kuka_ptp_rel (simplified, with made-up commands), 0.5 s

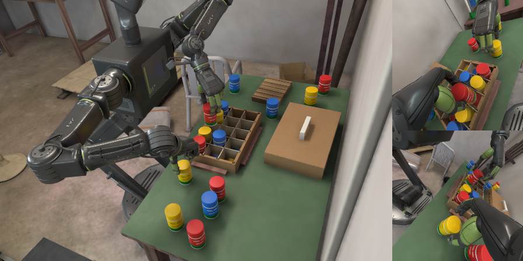R joints 83 83 -80 119 122 -72 -58, 331 -270 85, 0 0 -100, -1 100 0, 58, tips 15 10 125, 24 83 125, 7 84 125, -10 40 66, -21 39 59. L joints 130 17 -108 131 76 -55 90, 329 -41 144, 0 -1 -100, -84 55 0, 40, tips 16 -18 124, 24 -74 125, 6 -73 125, -10 -43 55, -22 -42 51. Torso joints 309. Base. Camera 750 -857 821, -39 65 -65, 89 44 -10

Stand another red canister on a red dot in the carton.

R: PTP_REL {A1 -1.22, A2 0.00, A3 -0.74, A4 0.07, A5 -0.83, A6 1.41, A7 -0.85}
R: GRIP(58.8)
L: PTP_REL {A1 -6.72, A2 -3.21, A3 -5.32, A4 1.62, A5 -13.11, A6 -0.65, A7 8.60}
L: GRIP(25.6)
